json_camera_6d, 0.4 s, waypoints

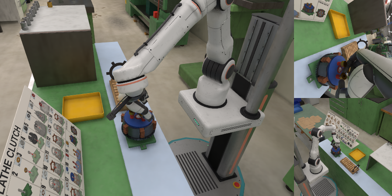R -13 69 823, 47 61 64, -56 -35 75, 12, tips 24 41 155, 25 87 157, 8 61 105, -14 57 94, -31 55 84. Base. Camera 1498, 4 -81 -59
{"arm": {"position": [-0.013, 0.069, 0.823], "rotation": [-0.679, 0.714, -0.174, -0.562, -0.353, 0.748], "gripper": 0.012, "thumb": [0.024, 0.041, 0.155], "index": [0.025, 0.087, 0.157], "middle": [0.008, 0.061, 0.105], "ring": [-0.014, 0.057, 0.094], "little": [-0.031, 0.055, 0.084]}, "base": [0.000, 0.000, 0.000]}

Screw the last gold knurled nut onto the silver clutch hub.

{"arm": {"position": [-0.013, 0.069, 0.823], "rotation": [-0.679, 0.714, -0.174, -0.562, -0.353, 0.748], "gripper": 0.006, "thumb": [0.025, 0.045, 0.154], "index": [0.026, 0.082, 0.155], "middle": [0.009, 0.061, 0.102], "ring": [-0.014, 0.057, 0.091], "little": [-0.030, 0.056, 0.082]}, "base": [0.000, 0.000, 0.000]}
